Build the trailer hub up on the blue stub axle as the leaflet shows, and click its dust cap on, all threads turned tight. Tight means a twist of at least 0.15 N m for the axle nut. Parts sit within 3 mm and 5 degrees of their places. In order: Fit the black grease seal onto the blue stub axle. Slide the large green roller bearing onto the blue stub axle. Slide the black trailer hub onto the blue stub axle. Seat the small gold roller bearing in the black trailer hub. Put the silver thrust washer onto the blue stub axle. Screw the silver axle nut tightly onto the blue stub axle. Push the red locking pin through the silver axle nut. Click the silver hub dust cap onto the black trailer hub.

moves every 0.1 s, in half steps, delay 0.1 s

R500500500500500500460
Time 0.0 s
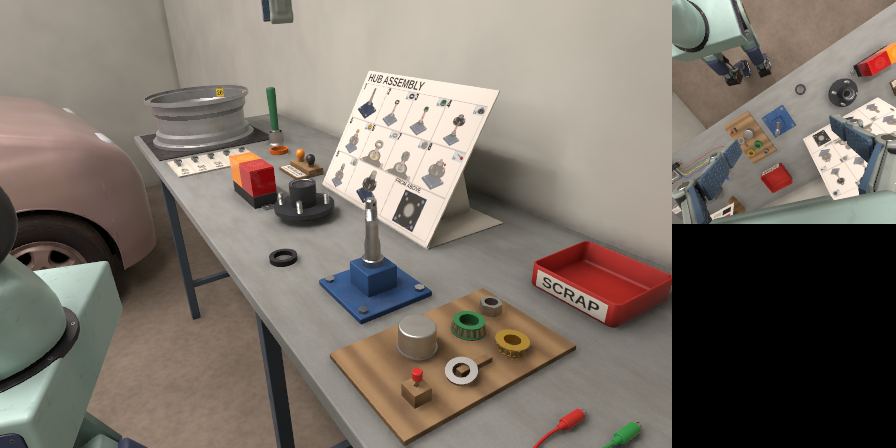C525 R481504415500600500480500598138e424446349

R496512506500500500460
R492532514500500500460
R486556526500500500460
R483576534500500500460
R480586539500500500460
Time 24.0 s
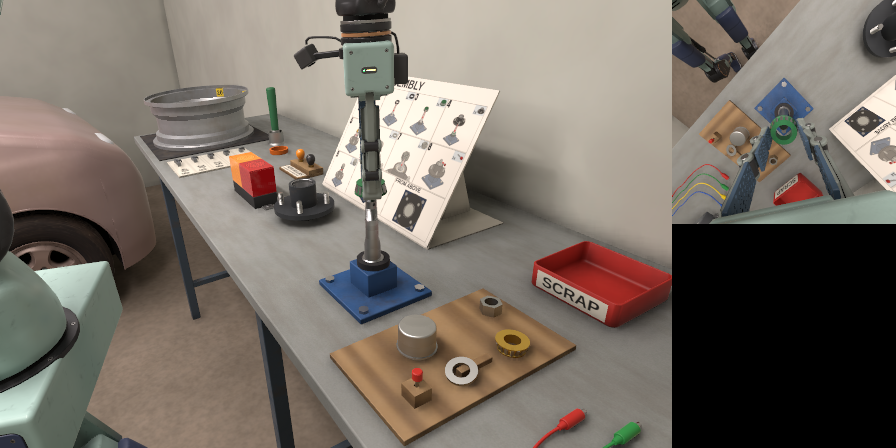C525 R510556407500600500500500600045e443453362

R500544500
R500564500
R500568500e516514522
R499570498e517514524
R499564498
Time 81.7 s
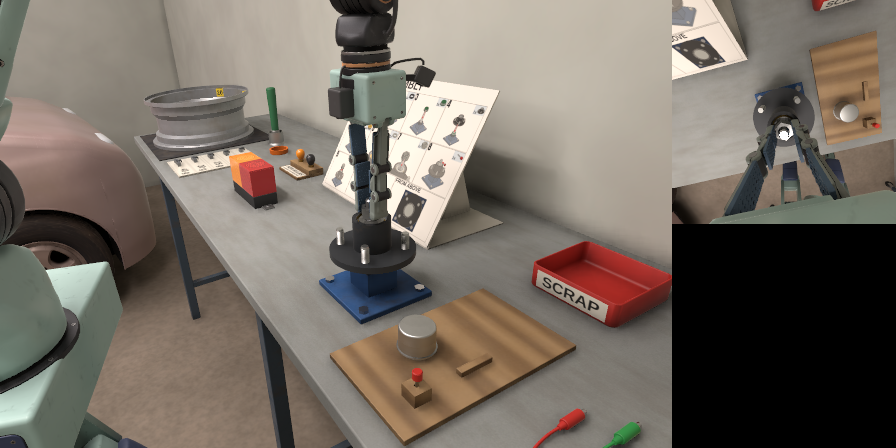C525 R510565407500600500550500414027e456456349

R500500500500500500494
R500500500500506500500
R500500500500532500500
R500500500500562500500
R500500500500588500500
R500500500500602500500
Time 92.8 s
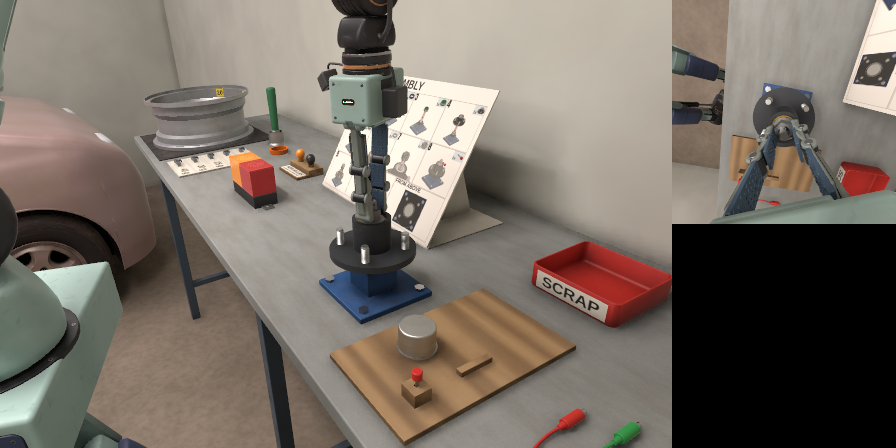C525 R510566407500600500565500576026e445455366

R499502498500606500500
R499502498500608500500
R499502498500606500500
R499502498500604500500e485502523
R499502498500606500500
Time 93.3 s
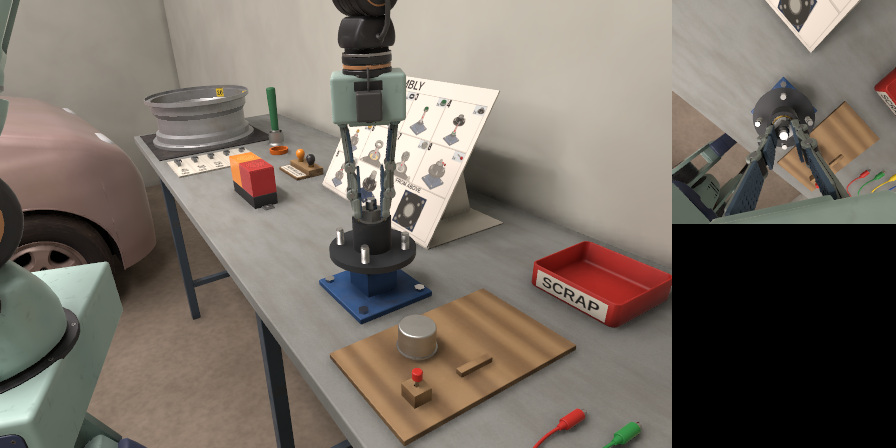C525 R510566407500600500599500488026e442455369

R499502498499600498500
R499502498499588498500
R499502498500568500500
R501502497500546500500
R501502497500532500500
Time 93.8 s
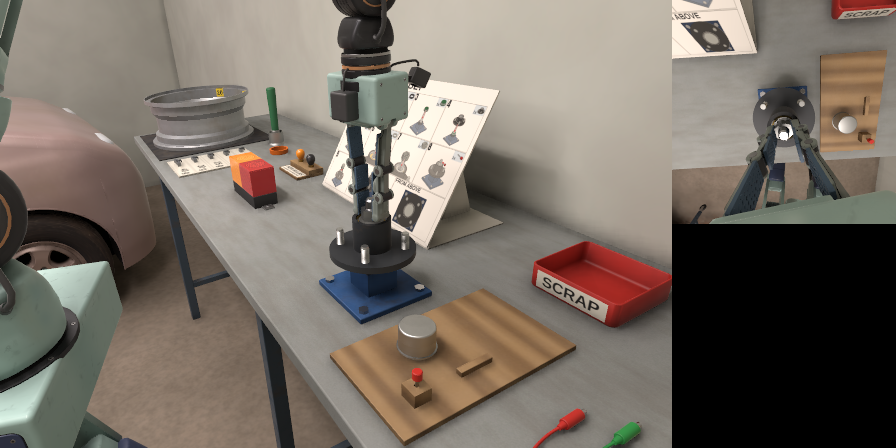C525 R510566407500600501562501422026e439456374

R501502497498530501500e492506514
R501502497498524501500
Re492504514
hold
hold
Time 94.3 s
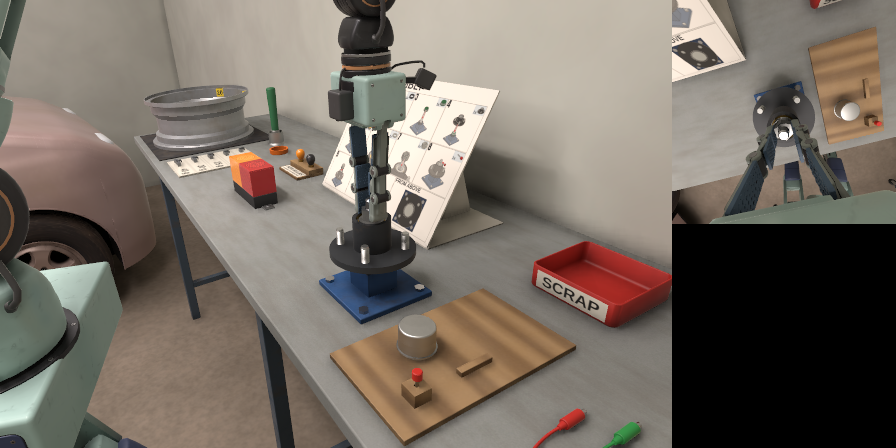C525 R510566407500600500548501412026e438457377

hold
R501500497499504498513
hold
hold
R501500502
R501488502
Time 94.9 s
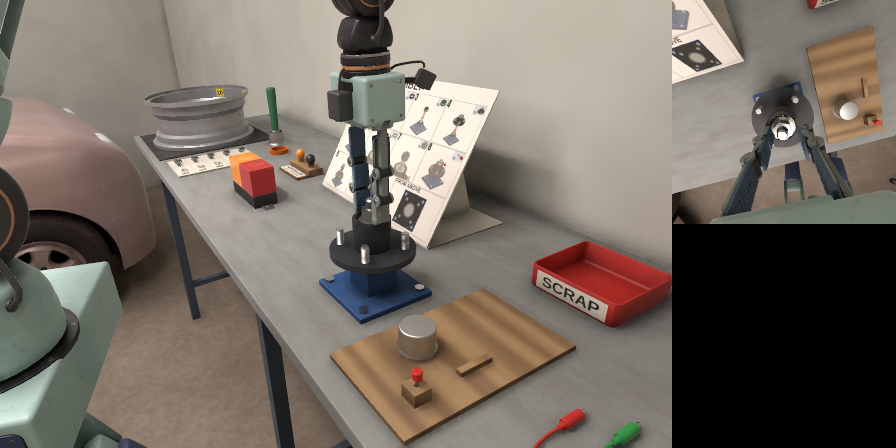C525 R510566407500600500547500412040e437457377

R500466500e490496497
R502444489499492503500e486490486
R502430471498478505500e492484471
R507438444496462506500e499482462
R510464417494446507500
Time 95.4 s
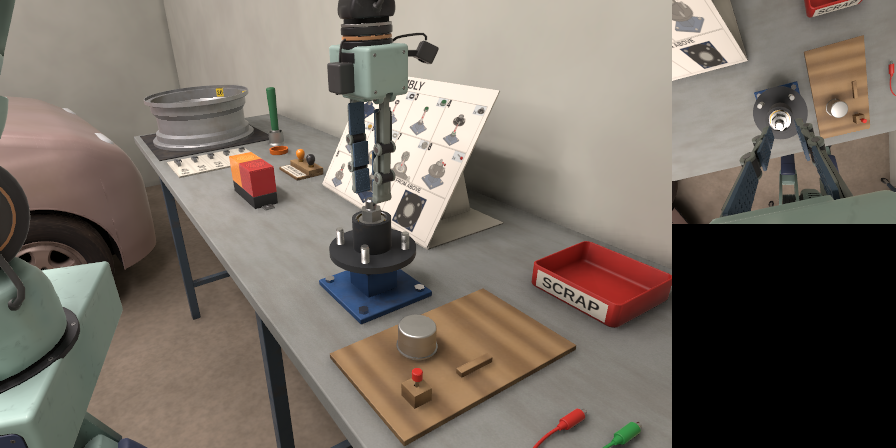C525 R510555404499600499553500415040e435455374

R511486402493436509500
R512498400490436508500
R512500400489436506500
R510502398489434504500
R510508400489434504500
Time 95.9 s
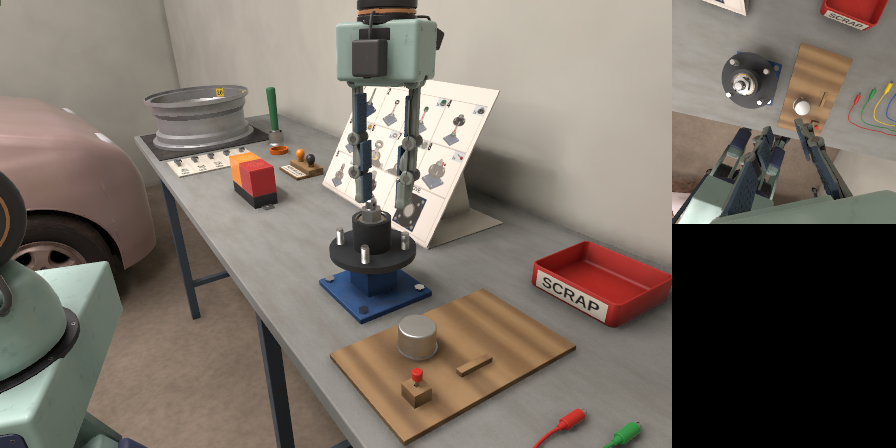C525 R513550379495599491590500456040e437451364

R511522402488436502500
R511542413487436500500
R508564429487436499500
R508580452489438498500
R506590475489442498500
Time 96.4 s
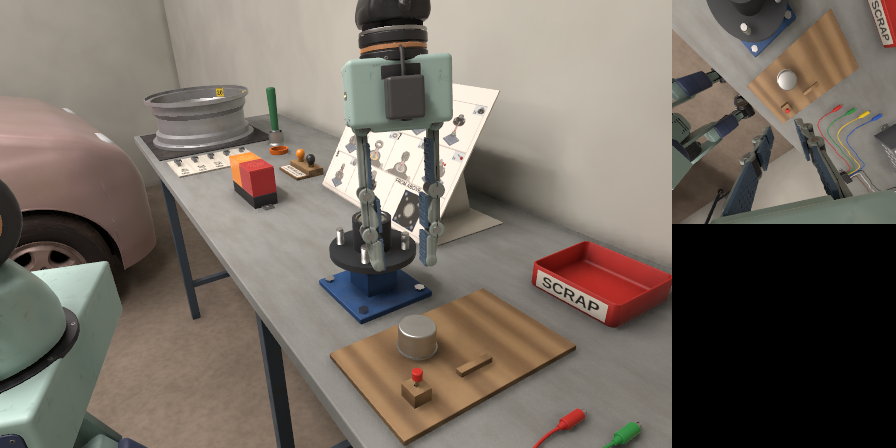C525 R516559355503598480599500515040e437450357

R501586487492454496500
R499568496497476497500
R499542498499492498500
hold
hold
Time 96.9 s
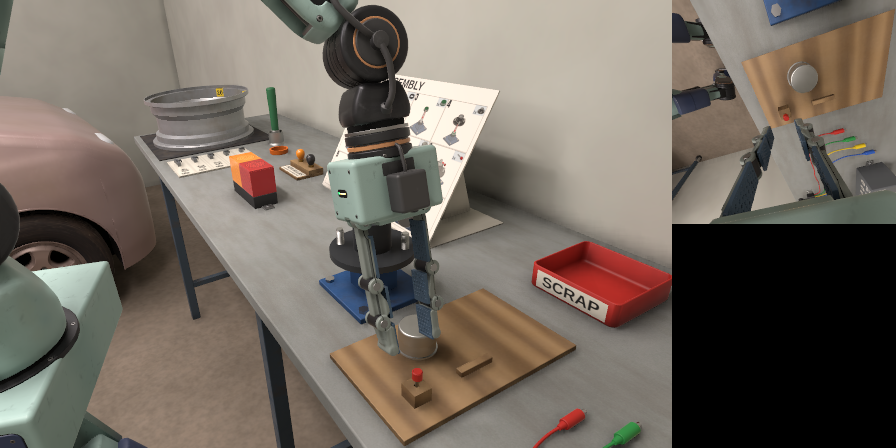C525 R516578351512596477589500546040e443453362

hold
R503516501500500500484
R505534502
R507546502
R504548500
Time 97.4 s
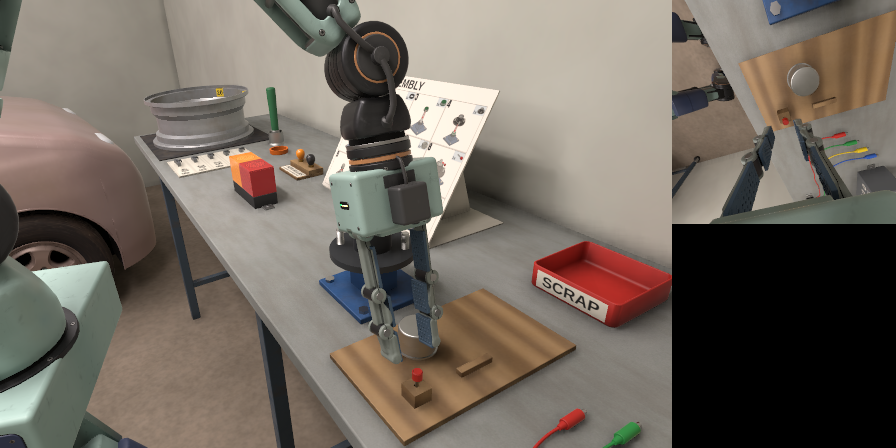C525 R517582351512596477589500546032e445454364

R502540499
R500526500
R500510500
hold
hold
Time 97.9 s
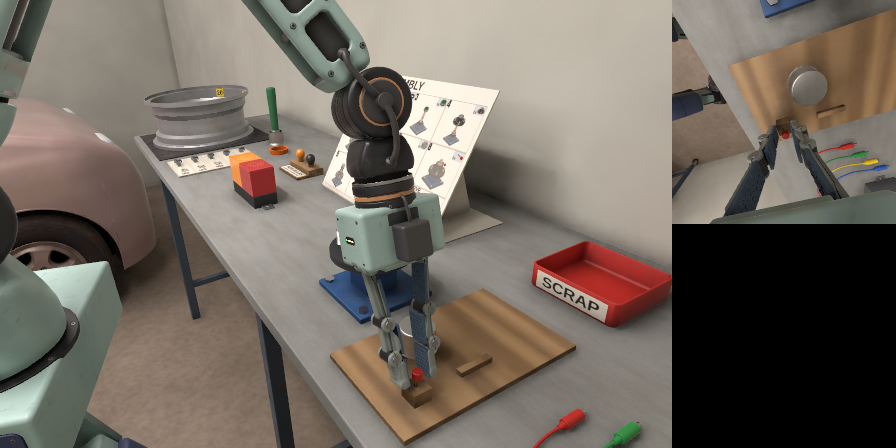C525 R518591351512596477589500546024e451458368

R500500500500500500484
hold
hold
hold
hold
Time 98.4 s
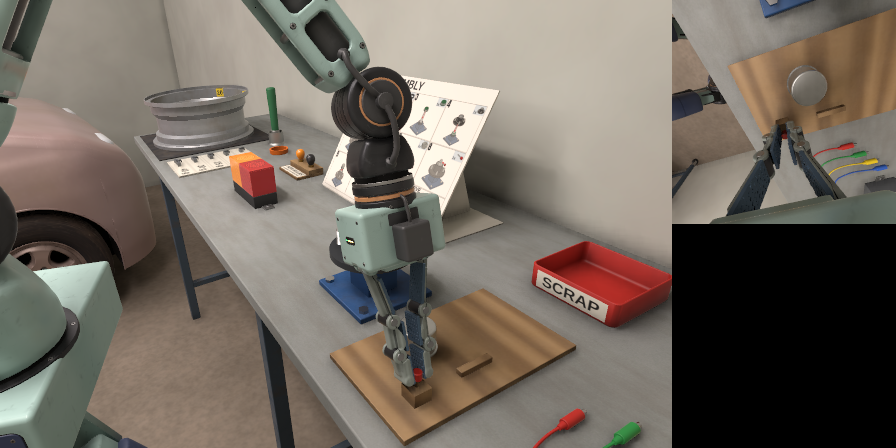C525 R518591351512596477589500546011e451458368

hold
R500496500
R500474500
R501448502503500501500
R500428504516500509500
R500422506530502519500
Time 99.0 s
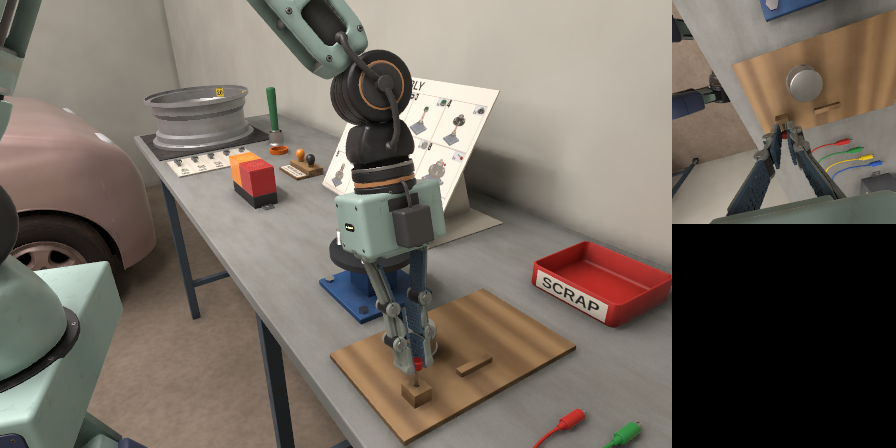C525 R517583352511597479589500546011e446454361

R502426512543502525500
R504436522553500528500
R505446532558500530500
R509454541556500531500
R511466553555500529500
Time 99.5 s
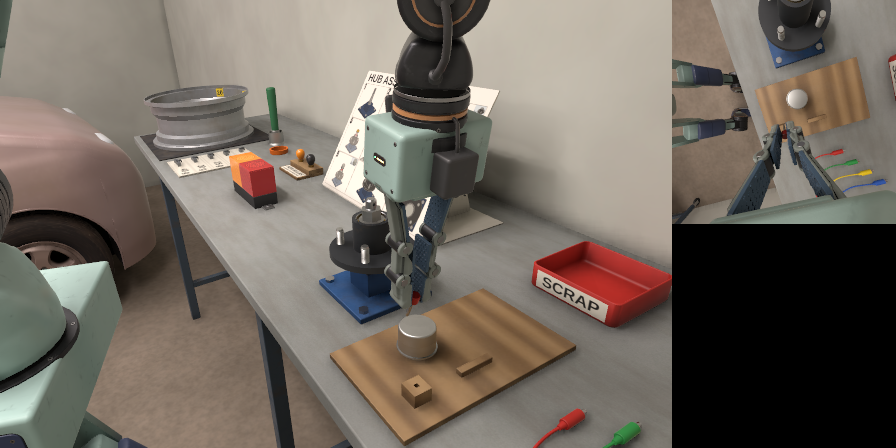C525 R518567356491598516589500546011e449453350

R512476562557500528500e582544485
R513488564558500530500
R515496565558502530500
R511502566558502530500
R507502566557502528500
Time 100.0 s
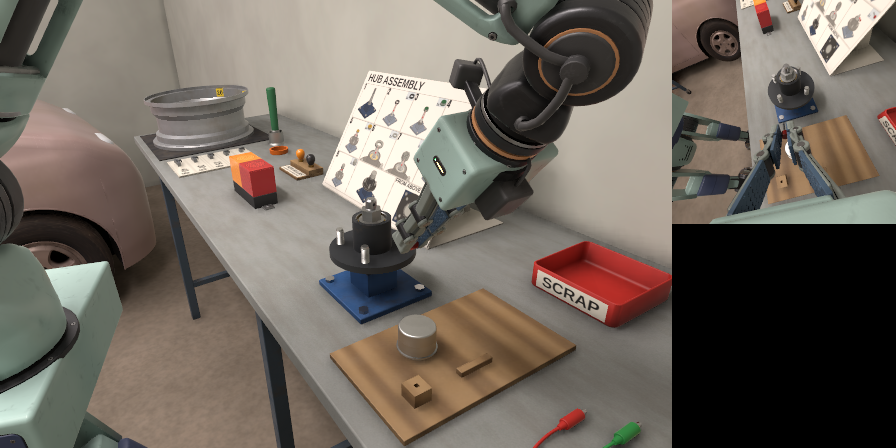C525 R521560371467573561588501547011e470465345

R499506566555502529500
R490510565553502528500
R482514560537502520500
R478514551521500510500
R481510530
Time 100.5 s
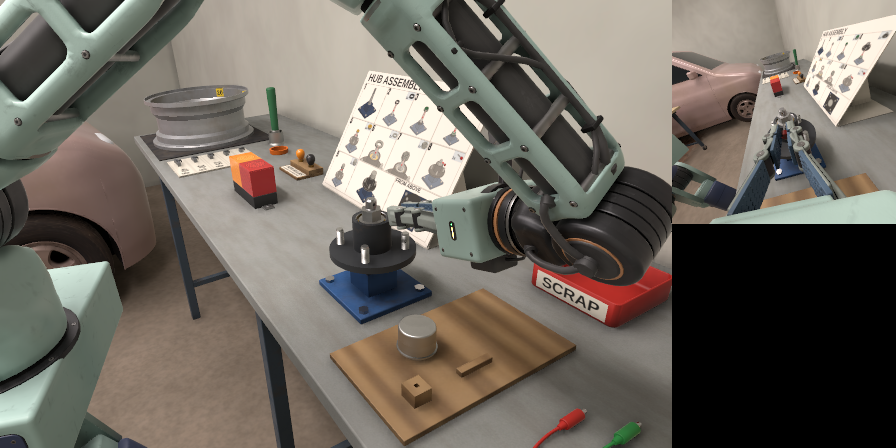C525 R520562388455529585589501546011e488482339

hold
hold
R500500500
hold
R500500504
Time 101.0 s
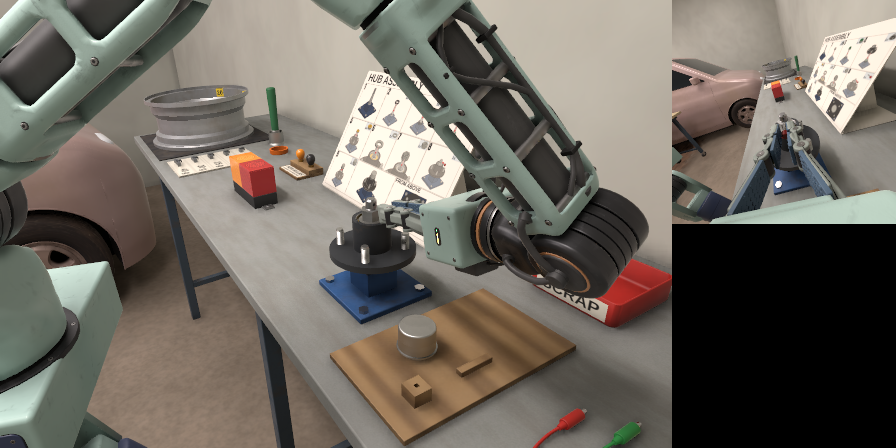C525 R518563392455526586588500547011e488483340

R496498508
R495498510
R495498510
R495498510
R495500510
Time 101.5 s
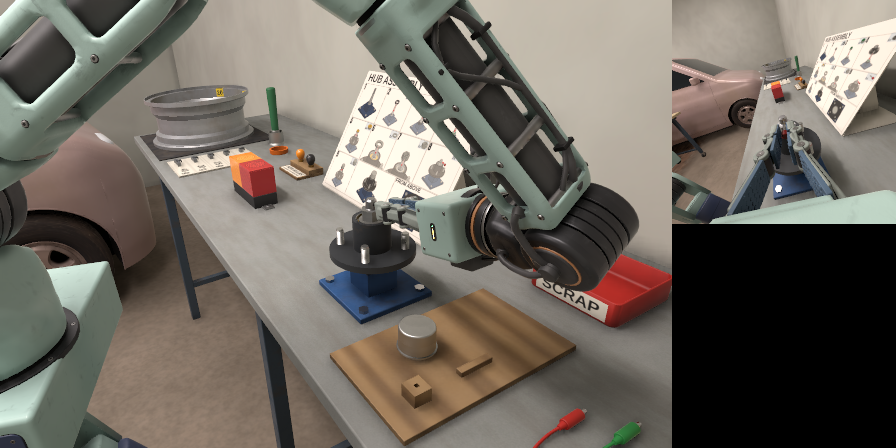C525 R517563395455526586588500547011e488483341

R493500511
R493500511
R495500510
R495500510
R495500510
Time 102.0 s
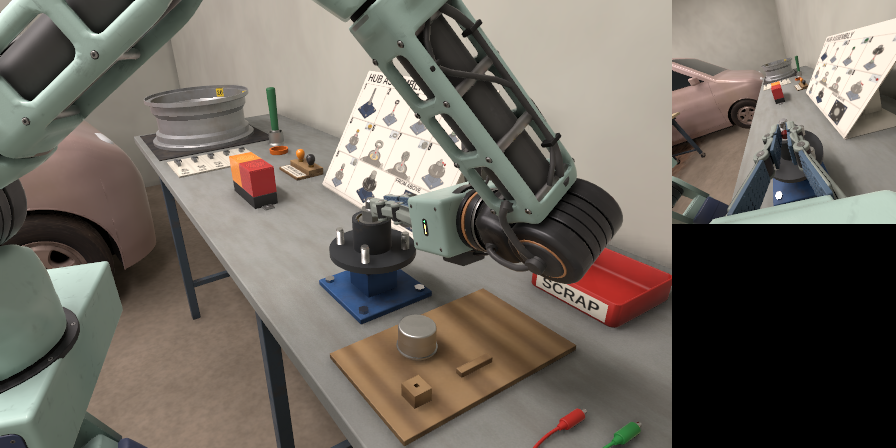C525 R516563397455526586588500547011e487482342

R495500508
R495500508
R493500511
R493500511
R493500511
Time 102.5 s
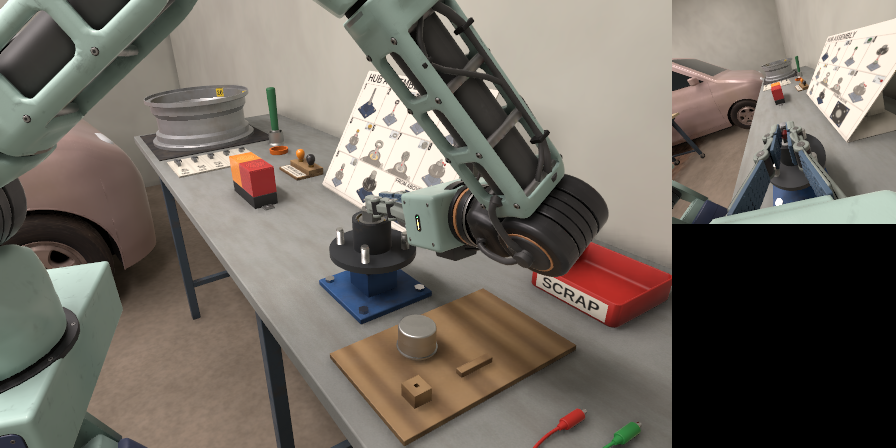C525 R514563401455526586589500547011e486480343

R496500508
hold
hold
R500500500500500500511
hold
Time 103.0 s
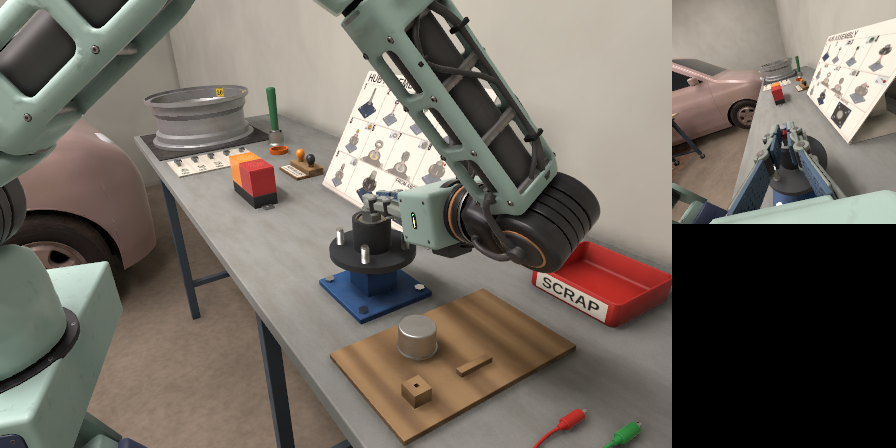C525 R513563402455526586588500547011e486480344

hold
hold
hold
hold
R511492479500500500540
R522482460497500499500
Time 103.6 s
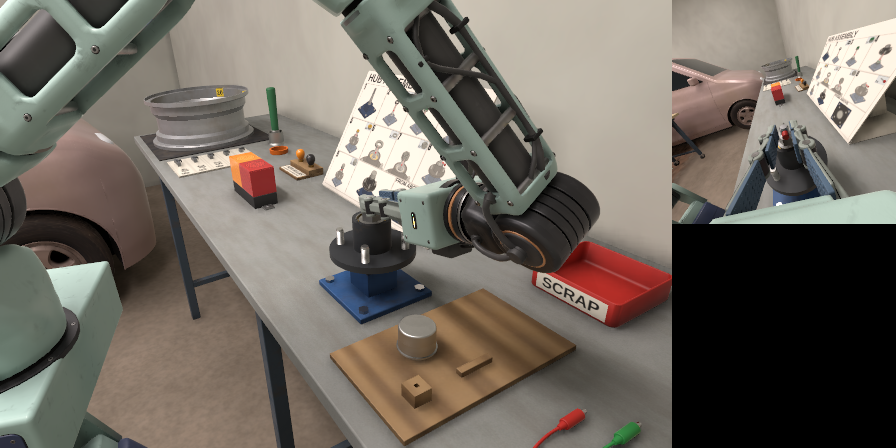C525 R513563401455526585588500547022e486480344

R527466452484502491500
R524452455466500483500
R517454453455498476500
R515470448450500474500e426434525
R512486440450500474500
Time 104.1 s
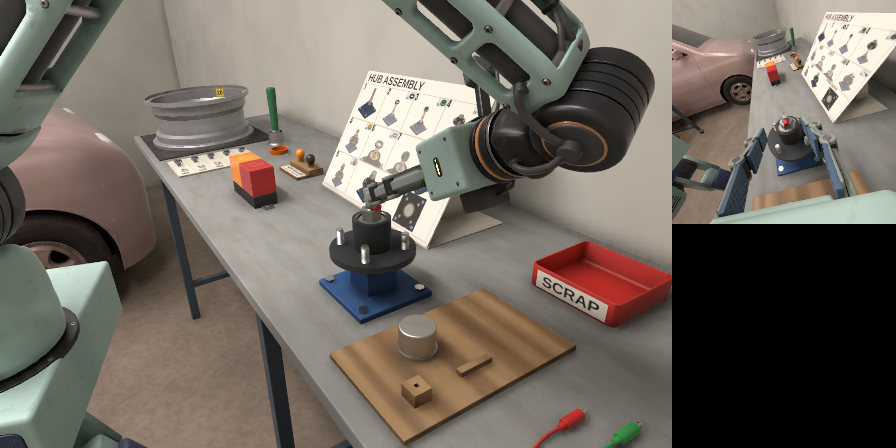C525 R519553388461553575589500546062e476470343

R509500437450500474500
R508520440447500472500
R507536449447498472500
R503552463448498474500
R503562473448500474500
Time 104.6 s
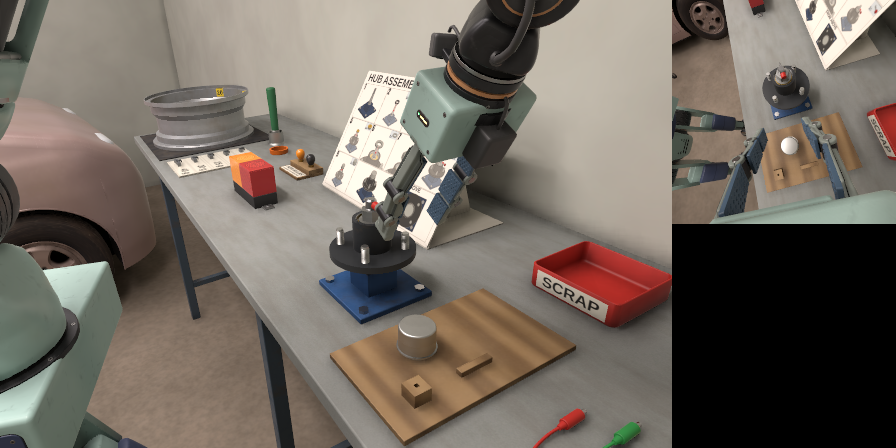C525 R521558373479589541589500546062e459457349

R503566484447500472500
R503566490450500474500
R502560495465498481500
R501552497479498489500
R499532498
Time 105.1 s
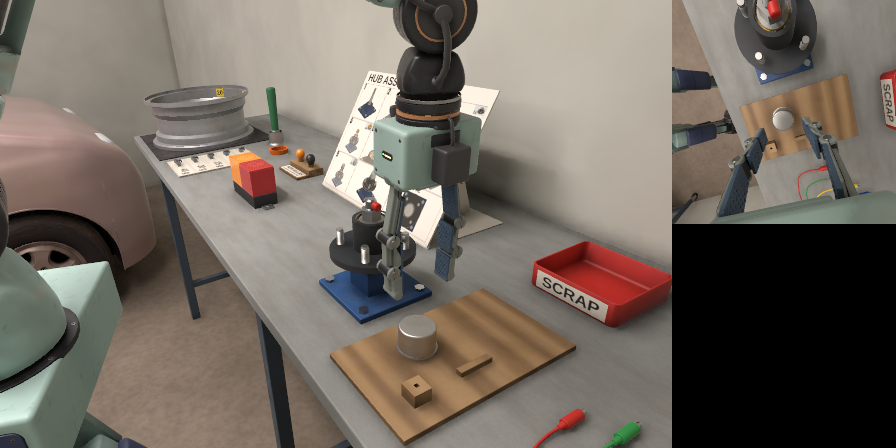C525 R522574369499600503589500546062e451455359

R498512501
hold
hold
R498522501
R497546499
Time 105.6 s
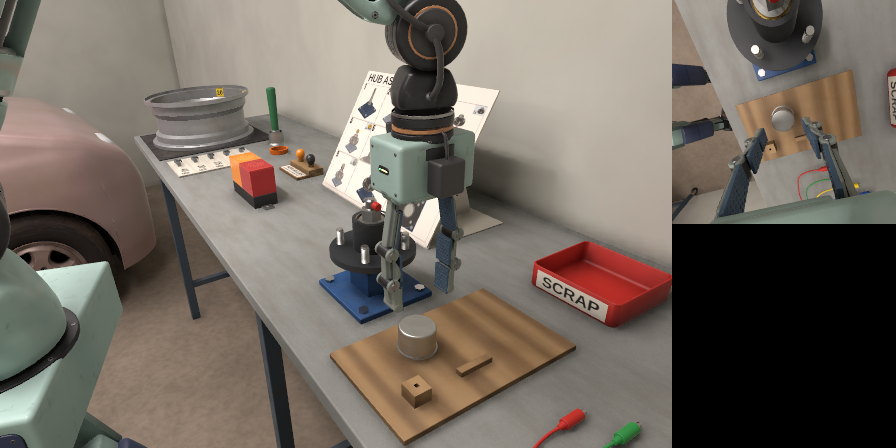C525 R522577369500600500589500547062e451456361

R497568497
R497572499
R497560499
R500538500
R500516500
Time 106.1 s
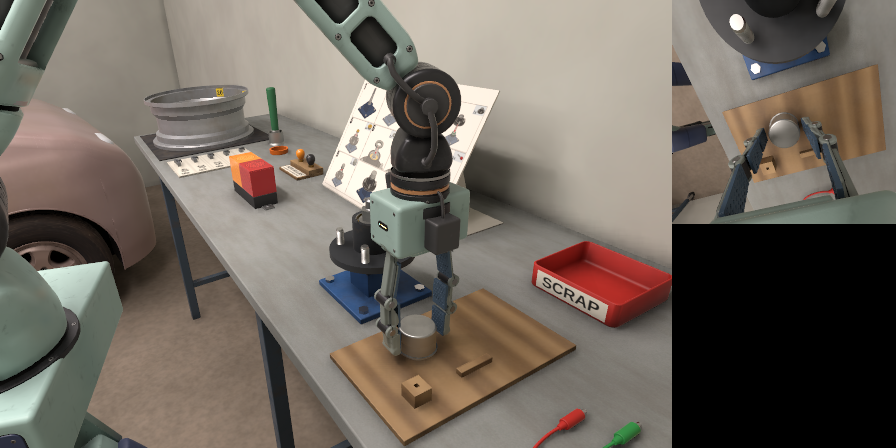C525 R522594369499600500589501546062e459461365

hold
hold
R500500500500500500476
hold
hold
hold
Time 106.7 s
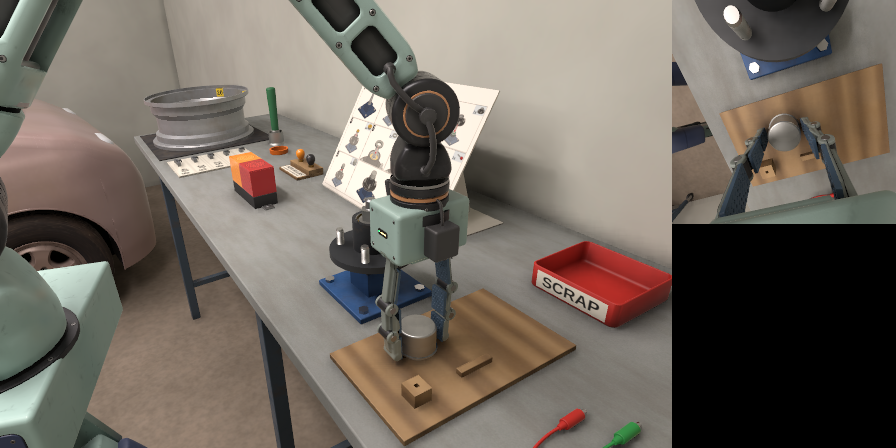C525 R522595369500600500589500547054e461462365

hold
hold
R500496500
R500476500
R500452500
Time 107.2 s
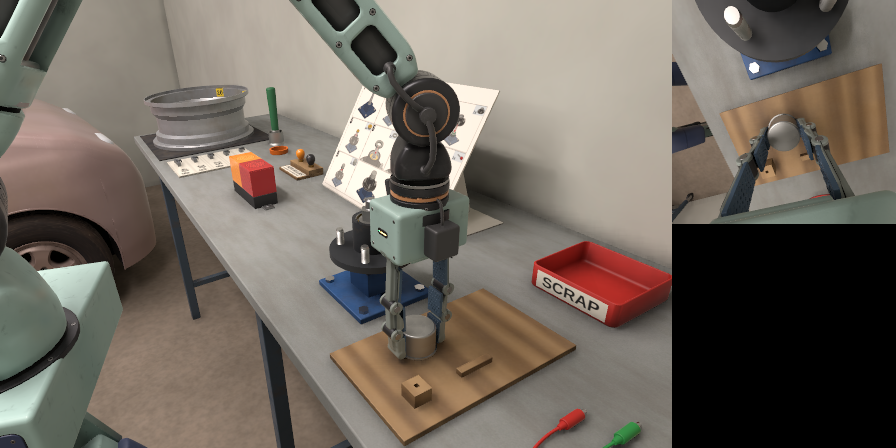C525 R522594369500600500589500547047e460462365

R500424500
R501406502
R500398504
R497398510
R495400521
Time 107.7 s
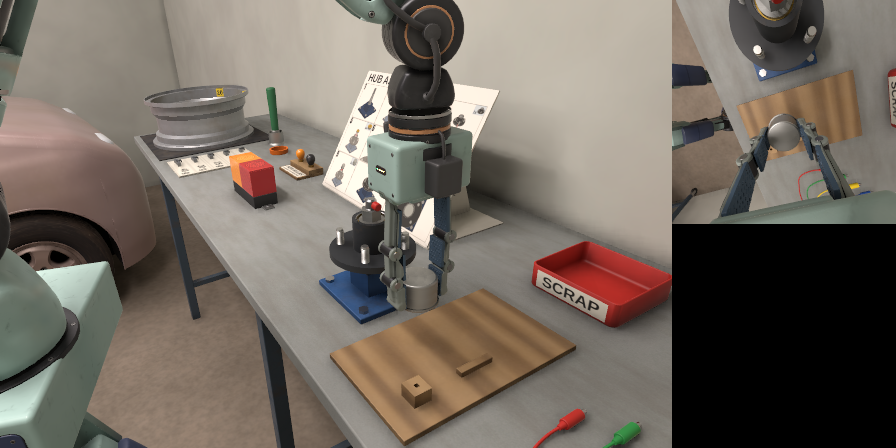C525 R521574369500600500589500547047e449455360

R490406536
R482424556
R476444575500500500500
R474468591
R472488598
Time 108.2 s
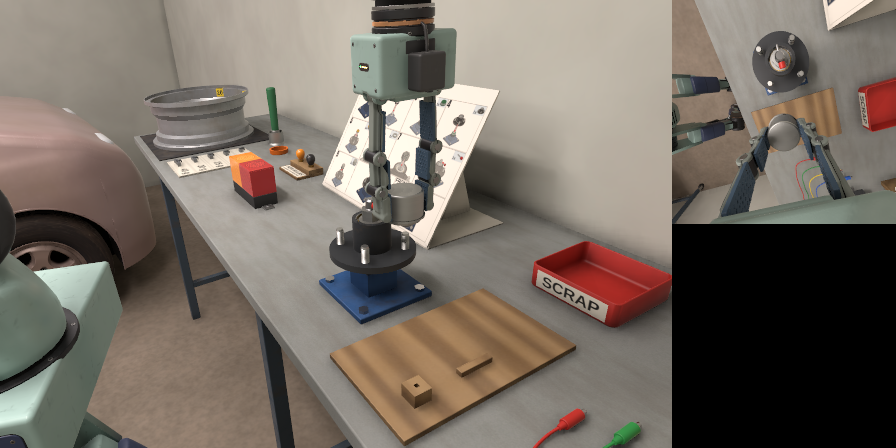C525 R518551381500600500589500546047e439450357

R470502598
R470508592
R480520567
R488530538
R495522515
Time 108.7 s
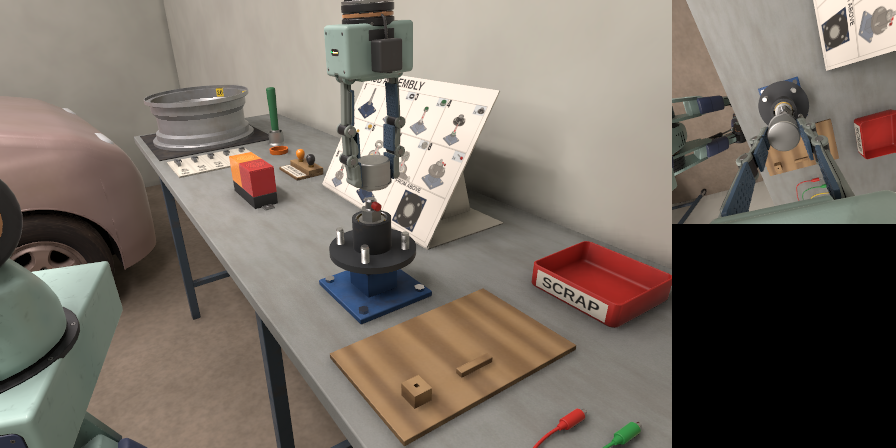C525 R510552405500600499589500546047e439452364

R499508503
hold
hold
R500518500
R500534500
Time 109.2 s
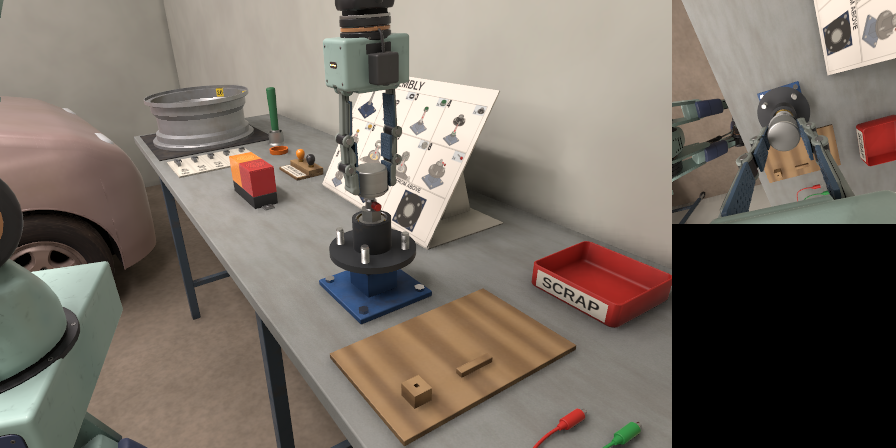C525 R510555407500600500589500546047e440453366

R501542502
R500538500
R499530498
R500520500
R500516500
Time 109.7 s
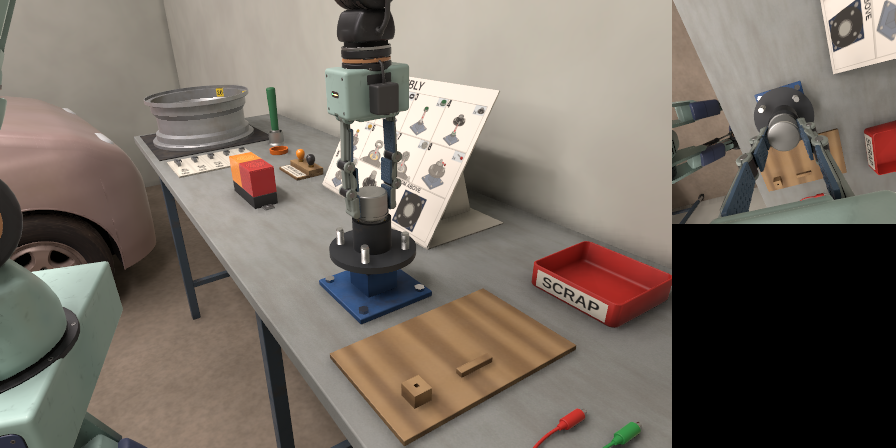C525 R510564407500600500589500546047e442455368

R500516500
R500522500
R500528500
hold
hold
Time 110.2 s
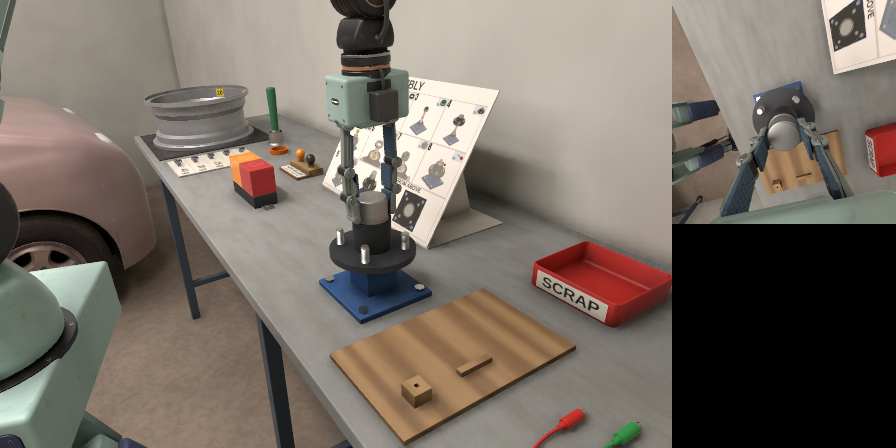C525 R510566407500600500589500546047e443455369

R500518500
R500512500
R500504500
R500498500
R500496500
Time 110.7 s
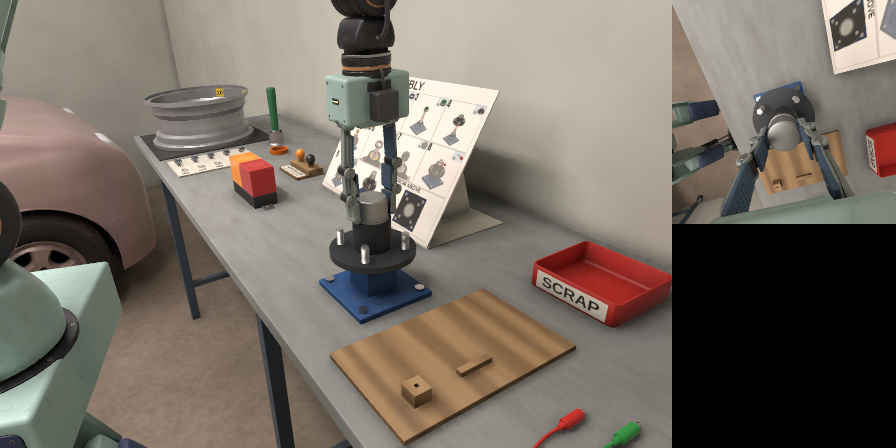C525 R510566407500600500589500546047e443455369

hold
hold
R500500500
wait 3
R500500500500500500515
hold
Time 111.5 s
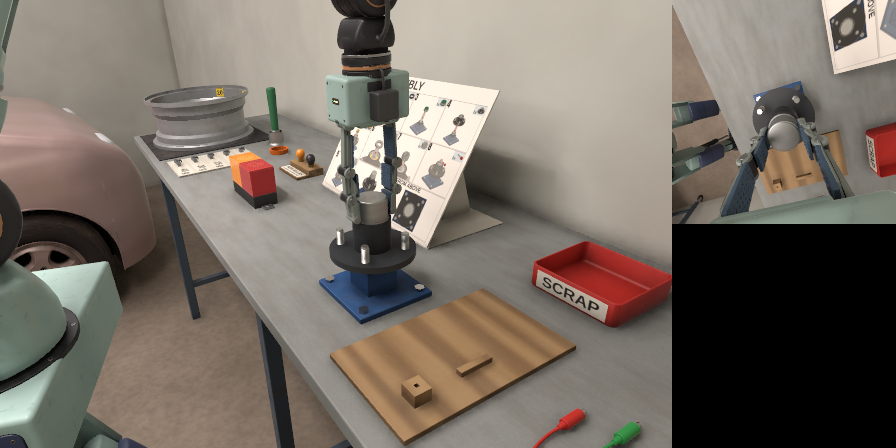C525 R510566407500600500589500546047e443455369

hold
hold
R500490500
R500466500
R500438500
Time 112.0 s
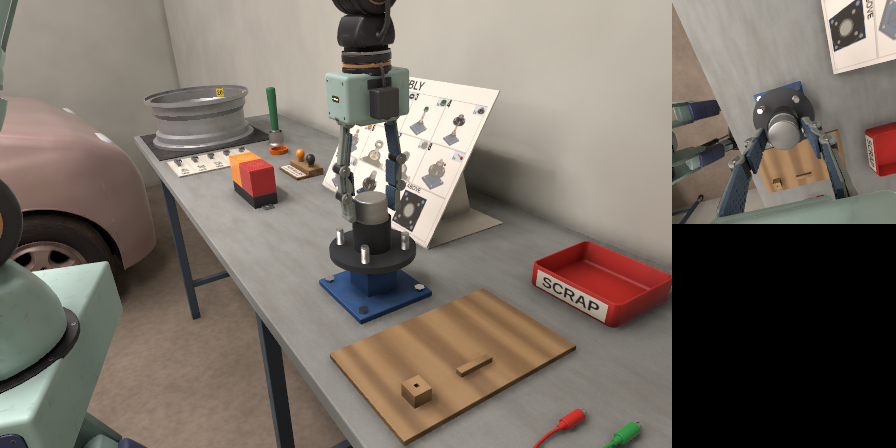C525 R510564407500600500589500546062e442455368

R499412498
R494402496
R479400489
R465416481
R459440477
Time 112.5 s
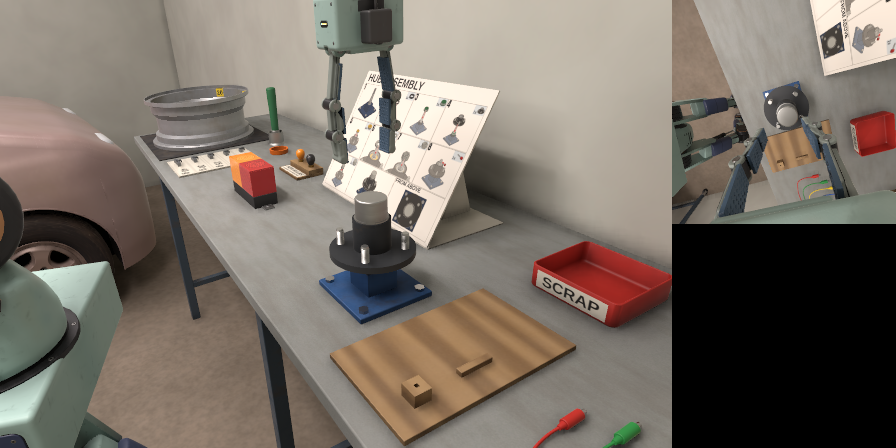C525 R507540405500600500588499547062e436450361

R467468480
R482488492
hold
R502502499
hold
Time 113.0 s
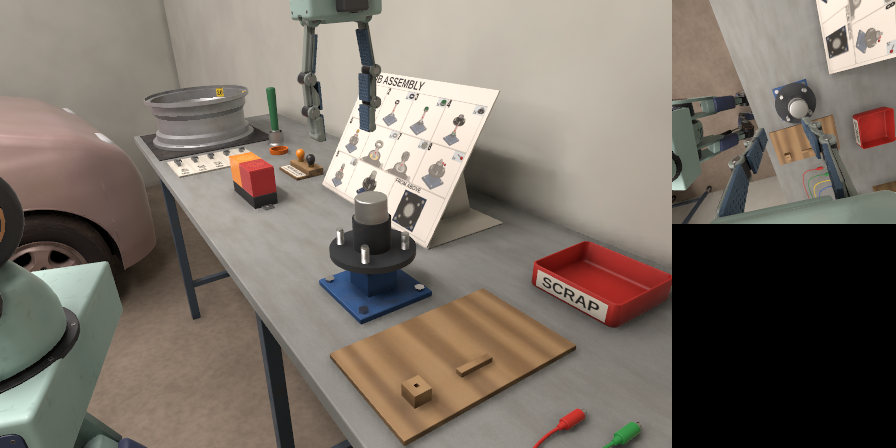C525 R501534402500600500589500547062e429448354

hold
hold
hold
hold
hold
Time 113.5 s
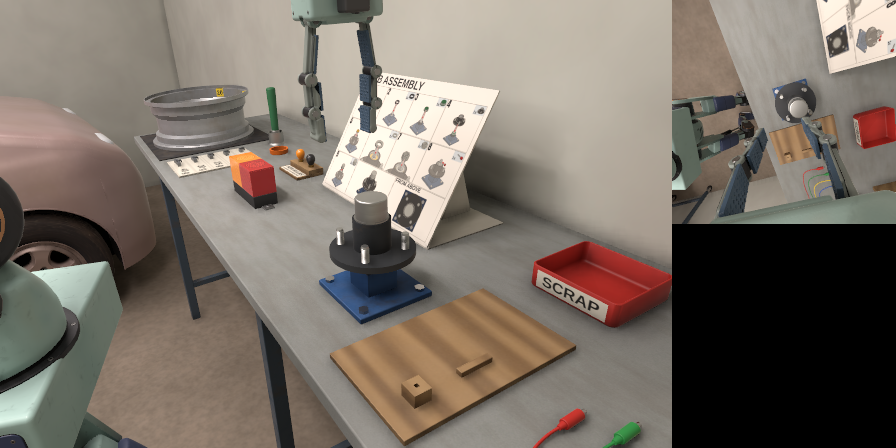C525 R501534402500600500589500546062e430448354

hold
hold
hold
hold
hold
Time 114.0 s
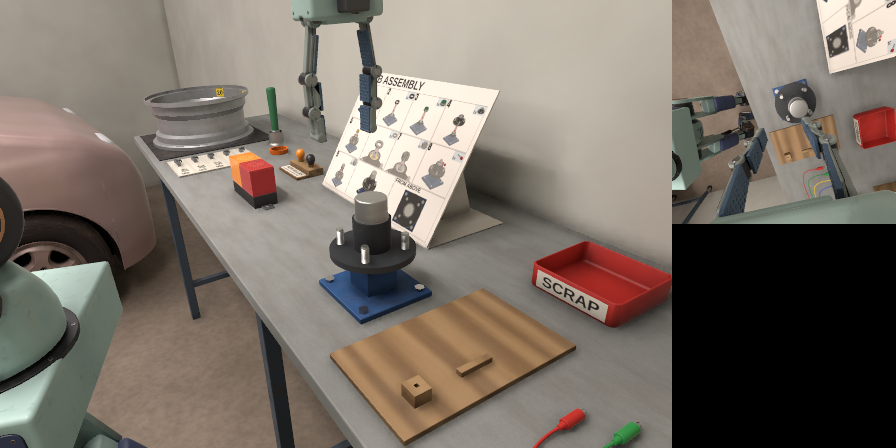C525 R501534402500600500589500546062e430448354

done
